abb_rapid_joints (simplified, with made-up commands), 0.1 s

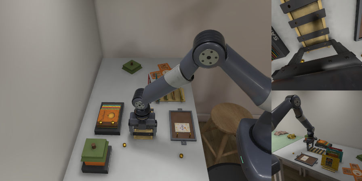R joints 4 60 73 0 47 81, 583 -39 25, 0 0 -100, -100 -9 0, 98. Torso joints 521. Base. Camera 475 604 869, 15 -74 -66, -99 -16 -5
MoveAbsJ [4.3,60.4,73.2,-0.2,46.5,80.8], v10, fine, tool0;
g_MoveTo 98.4;
Set_torso [521.2];
Set_base [0.0,0.0,0.0];

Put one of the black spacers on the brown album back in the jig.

MoveAbsJ [4.2,60.4,73.2,-0.2,46.7,80.9], v10, fine, tool0;
g_MoveTo 95.4;
